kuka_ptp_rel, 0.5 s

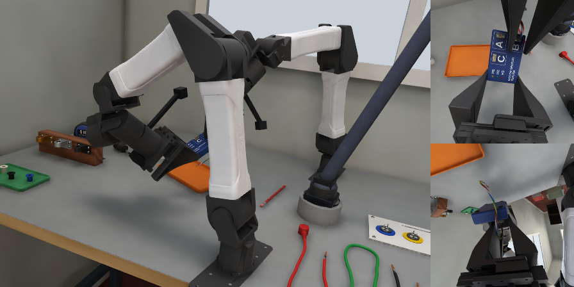R joints 67 12 90 33 91 -5, 248 128 167, 29 64 -71, -94 34 -7, 22. L joints -2 12 114 78 42 50, 282 159 128, -25 -75 -62, -91 40 -12, 55. Camera -173 797 409, 49 -81 -31, -83 -55 10

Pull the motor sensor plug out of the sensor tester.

R: PTP_REL {A1 -0.15, A2 0.05, A3 0.69, A4 -1.41, A5 -0.17, A6 -0.23}
R: GRIP(19.0)
L: GRIP(44.5)
